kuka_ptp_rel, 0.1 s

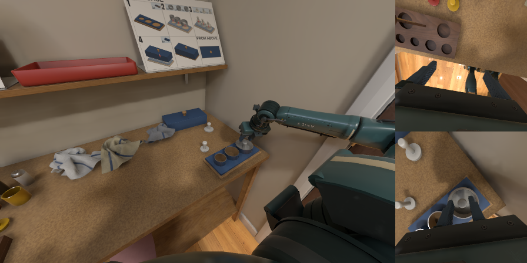R joints 101 97 -107 114 -112 66 -132, 406 -504 123, 39 -18 -90, -43 -90 -1, 35. L joints 124 69 -108 113 107 -98 44, 388 319 258, 0 0 -100, 0 -100 0, 110. Torso joints 336. Base. Head -32 36. Camera 104 -46 520, 69 -43 -58, -52 -85 0

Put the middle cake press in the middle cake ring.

R: PTP_REL {A1 0.73, A2 -1.30, A3 -0.17, A4 -0.92, A5 0.45, A6 0.46, A7 0.17}
R: GRIP(37.7)
